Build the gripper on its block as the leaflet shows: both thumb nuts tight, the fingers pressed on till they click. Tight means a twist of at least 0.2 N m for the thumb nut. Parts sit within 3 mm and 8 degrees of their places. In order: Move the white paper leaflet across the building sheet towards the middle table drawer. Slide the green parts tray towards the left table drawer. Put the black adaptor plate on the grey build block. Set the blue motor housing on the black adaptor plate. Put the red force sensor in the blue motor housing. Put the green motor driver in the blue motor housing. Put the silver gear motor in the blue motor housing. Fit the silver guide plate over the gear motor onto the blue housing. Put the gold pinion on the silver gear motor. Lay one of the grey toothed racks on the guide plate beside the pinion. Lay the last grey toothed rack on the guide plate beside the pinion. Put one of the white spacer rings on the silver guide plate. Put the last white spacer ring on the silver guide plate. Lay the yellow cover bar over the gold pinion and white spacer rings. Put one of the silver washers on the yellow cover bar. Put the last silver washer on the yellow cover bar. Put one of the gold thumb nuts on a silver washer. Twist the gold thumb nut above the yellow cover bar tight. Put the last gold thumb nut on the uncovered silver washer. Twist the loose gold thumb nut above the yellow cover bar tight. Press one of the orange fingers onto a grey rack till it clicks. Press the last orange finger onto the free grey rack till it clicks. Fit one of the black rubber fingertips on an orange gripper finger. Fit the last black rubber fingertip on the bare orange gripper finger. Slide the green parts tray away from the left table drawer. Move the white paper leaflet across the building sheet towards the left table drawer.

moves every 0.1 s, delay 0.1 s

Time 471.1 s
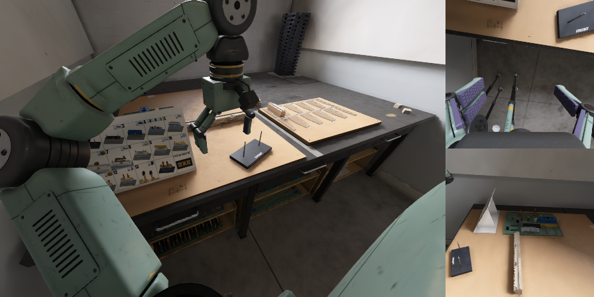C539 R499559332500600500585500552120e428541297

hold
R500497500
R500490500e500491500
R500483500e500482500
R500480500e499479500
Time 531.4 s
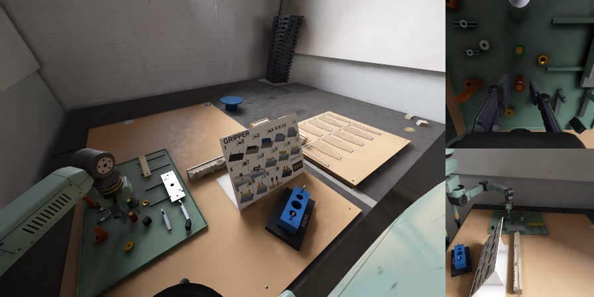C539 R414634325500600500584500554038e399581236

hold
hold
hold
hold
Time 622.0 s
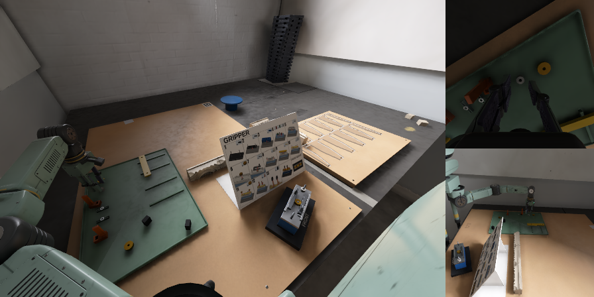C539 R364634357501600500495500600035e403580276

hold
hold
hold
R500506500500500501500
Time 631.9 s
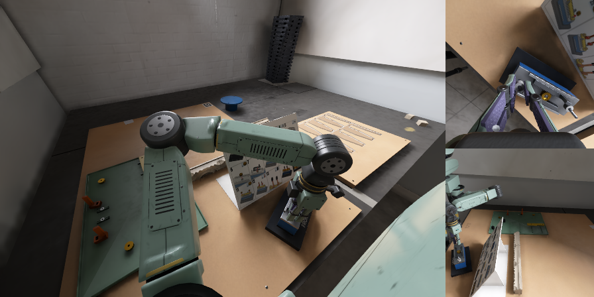C539 R554619317500600501512499599015e465555328

R500502501
hold
hold
R500505500
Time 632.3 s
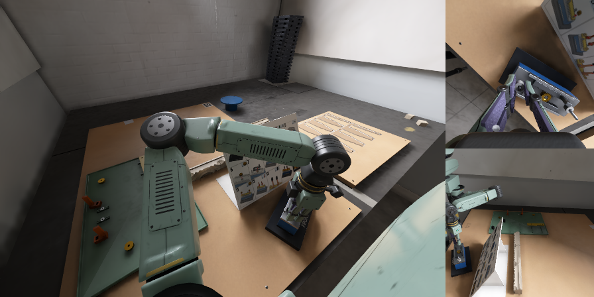C539 R554619317500600500512500599015e464556329

R500509500
R500509500
R500506500
R500503500
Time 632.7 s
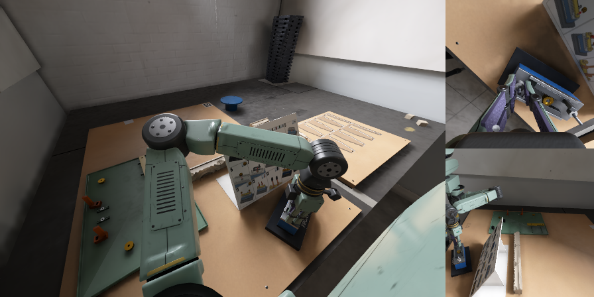C539 R554623317500600500512500599015e465557329

hold
hold
R500501500500500500514
R500501500500500500508
hold
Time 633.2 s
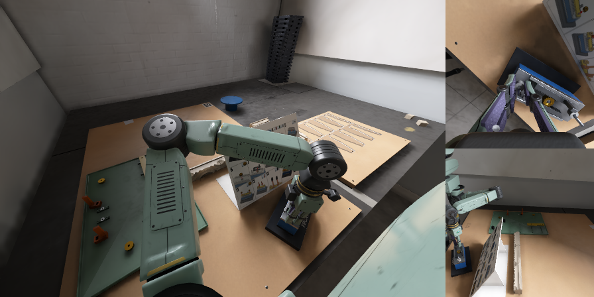C539 R554623317500600501512499599017e465557329

hold
R500496500
R500486500
R499475500
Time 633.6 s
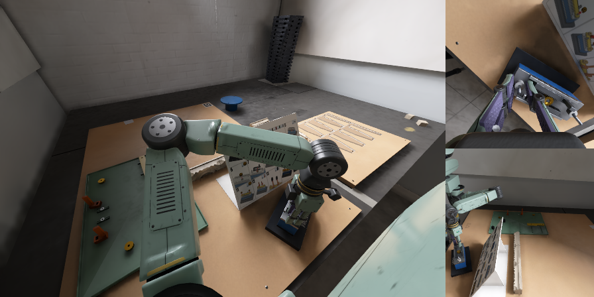C539 R554622317500600501512499599023e465557329

R498466499
R488468500500496500523e488491492
R471477501500490500500e472508493
R454489502499485500500e456515488
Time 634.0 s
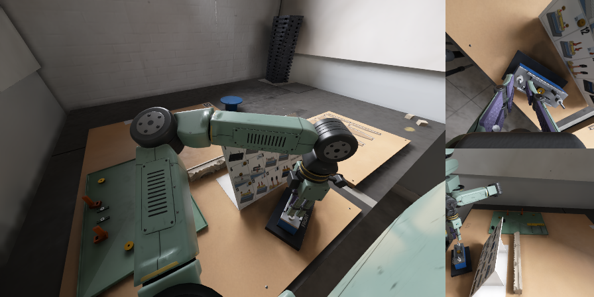C539 R550608317500600501508499600024e462552326

R444499503499481500500e445511477
R439504504500479501500
R438506506500478501500e441502458
R439506508499478501500e445502453
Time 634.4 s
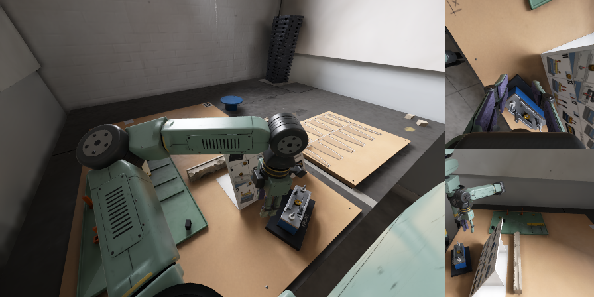C539 R526607318500600501479499598046e439557317

R439506510499478501500
R439507512500478501500
R440507514500478501500
R441508517500477501500
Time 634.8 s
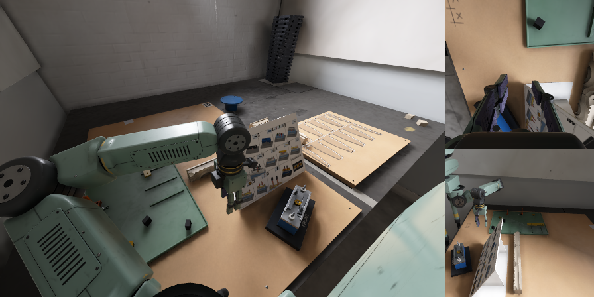C539 R499610323500600500448500586046e416560295

R441509520500477501500
R442509522500477501500
R443509523500477501500
R445510525500477501500
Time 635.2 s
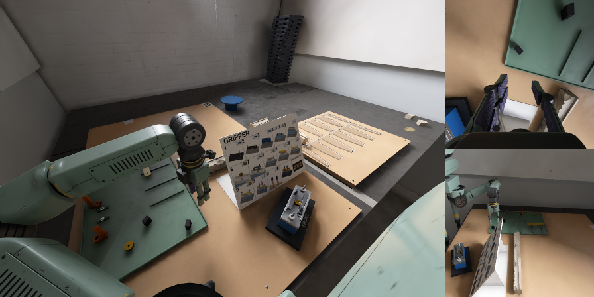C539 R473613332500600500422500563046e406565276

R445511529501477501500
R446511531501477501500
R447511532500477501500
R448511535500477501500
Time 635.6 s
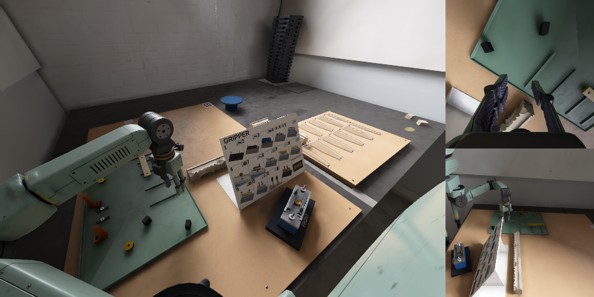C539 R450618344500600499405500532046e403568268

R451512537501478501500e501508510
R453513538501478501500
R455513539501479501500
R456513541501479501500
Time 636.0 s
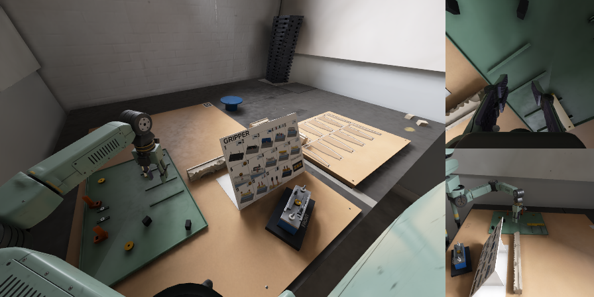C539 R428623360501600499400501499046e403571272

R457514543501478501500
R457514545501478502500
R461514545501480502500
R466513542501482502500
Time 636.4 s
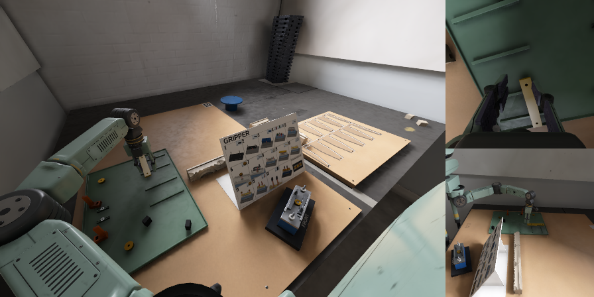C539 R409629378501600499406500467046e408573286

R472511536501485501500
R479508528501489501500
R487506519501493502500
R494503510501496502500
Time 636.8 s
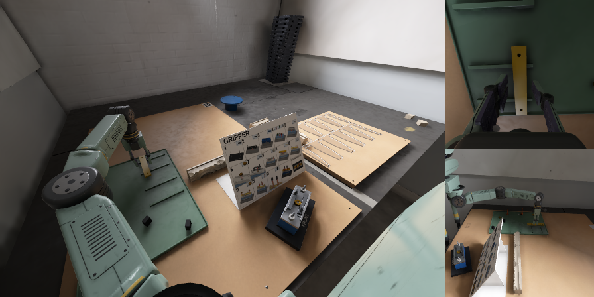C539 R398633392501600499414501448046e419577304

R497501505
hold
hold
hold
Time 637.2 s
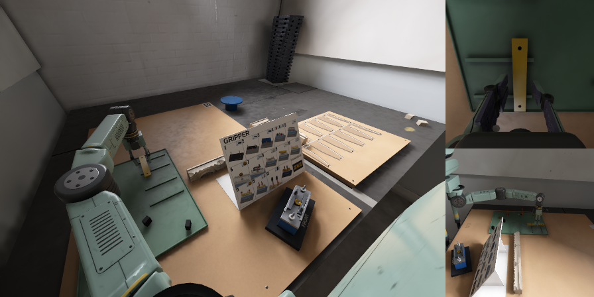C539 R396633393500600500416500446046e422577307

hold
R500506501
R500511501
R500512501
R500510500
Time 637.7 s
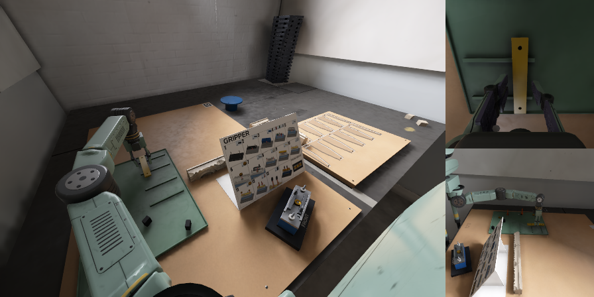C539 R396636394500600500416500446046e422578307

R500508500
R500506500
hold
hold
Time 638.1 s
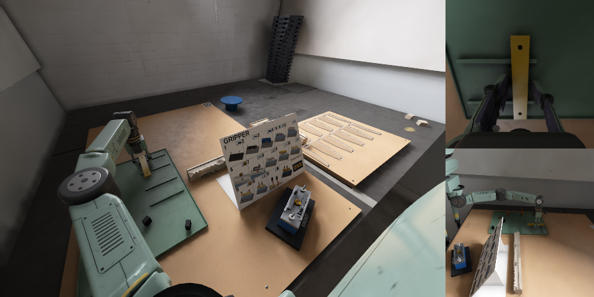C539 R396639394500600500416500446046e422580307

R500500500500500500472
hold
R500500500
hold
